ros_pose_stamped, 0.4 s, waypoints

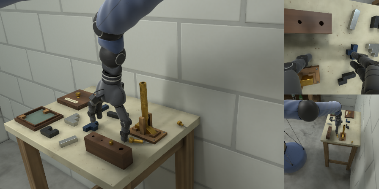R 798 56 37, 4 22 -97, 15 96 22, 120, tips 0 -72 176, 15 70 178, -15 70 178. Camera 188 -532 509, 74 54 -40, 56 -83 -7
pose: {position: {x: 0.7984, y: 0.0561, z: 0.0374}, orientation: {x: 0.077, y: 0.991, z: 0.112, w: 0.010}}
gripper: {position: 0.1197}
thumb: {thumb_x: 0.0000, thumb_y: -0.0718, thumb_z: 0.1762}
index: {index_x: 0.0152, index_y: 0.0703, index_z: 0.1781}
middle: {middle_x: -0.0152, middle_y: 0.0704, middle_z: 0.1781}

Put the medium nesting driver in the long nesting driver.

pose: {position: {x: 0.7984, y: 0.0561, z: 0.0682}, orientation: {x: 0.077, y: 0.991, z: 0.113, w: 0.010}}
gripper: {position: 0.1204}
thumb: {thumb_x: 0.0000, thumb_y: -0.0718, thumb_z: 0.1770}
index: {index_x: 0.0152, index_y: 0.0708, index_z: 0.1786}
middle: {middle_x: -0.0152, middle_y: 0.0708, middle_z: 0.1781}
